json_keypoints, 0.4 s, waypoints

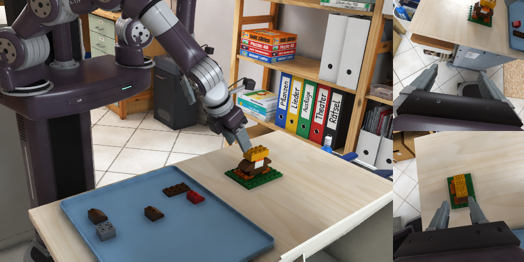R 541 103 111, 14 50 -85, 97 -25 1, 45. L 261 312 108, 60 -18 -78, -22 -97 6, 94. Base. Camera 1020 -665 537, -57 71 -41, 77 64 4
{"right": {"points": [524.2, 42.9, 213.2, 509.5, 111.6, 110.5, 572.7, 95.4, 111.4]}, "left": {"points": [189.1, 333.5, 201.8, 248.7, 256.2, 111.6, 273.2, 367.3, 104.7]}, "base": [0.0, 0.0, 0.000]}

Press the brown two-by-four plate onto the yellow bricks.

{"right": {"points": [474.3, -59.6, 201.1, 458.6, 6.1, 96.7, 521.7, -10.3, 97.2]}, "left": {"points": [189.0, 333.3, 201.7, 248.7, 256.3, 111.5, 273.2, 367.4, 104.8]}, "base": [0.0, 0.0, 0.001]}
